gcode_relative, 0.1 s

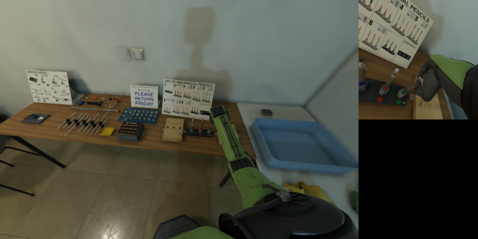R 612 -411 139, 7 -5 -100, 77 -63 9, 0, tips 17 36 106, 19 55 108, 7 43 67, -10 41 59. Base. Head -17 45. Camera 128 -24 737, 67 -20 -71, -29 -96 0

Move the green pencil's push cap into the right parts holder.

G91 G1 X0.0 Y-0.1 Z1.4
M100 (ring) 0.0 0.7 -1.2
